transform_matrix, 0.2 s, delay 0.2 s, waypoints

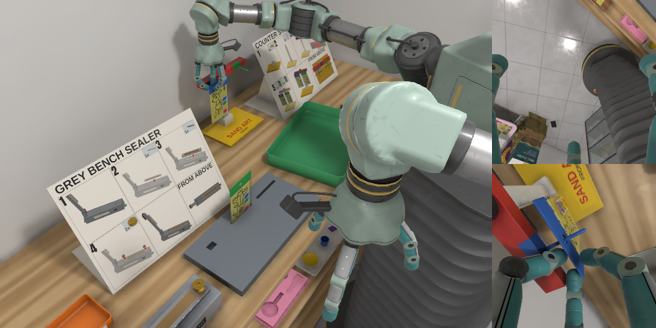R 343 -722 220, -1 -4 -100, 61 79 -4, 17, tips 0 -17 147, 14 8 146, -14 8 146. L 532 108 413, 0 0 -100, 0 -100 0, 142, tips 0 82 147, 71 -41 147, -71 -41 147. Base. Camera 823 329 892, -37 -65 -66, -86 51 -1
right matrix: -0.796 0.606 -0.008 0.343 0.605 0.795 -0.039 -0.722 -0.018 -0.036 -0.999 0.220; gripper: 0.017; thumb: 0.000 -0.017 0.147; index: 0.014 0.008 0.146; middle: -0.014 0.008 0.146
left matrix: 1.000 0.000 -0.002 0.532 0.000 -1.000 0.001 0.108 -0.002 -0.001 -1.000 0.413; gripper: 0.142; thumb: 0.000 0.082 0.147; index: 0.071 -0.041 0.147; middle: -0.071 -0.041 0.147
base: 0.000 0.000 0.000

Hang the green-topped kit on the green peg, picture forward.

right matrix: -0.795 0.607 0.006 0.347 0.607 0.794 -0.036 -0.708 -0.027 -0.025 -0.999 0.252; gripper: 0.018; thumb: 0.000 -0.016 0.146; index: 0.015 0.008 0.147
left matrix: 1.000 0.001 -0.001 0.532 0.001 -1.000 0.000 0.108 -0.001 0.000 -1.000 0.413
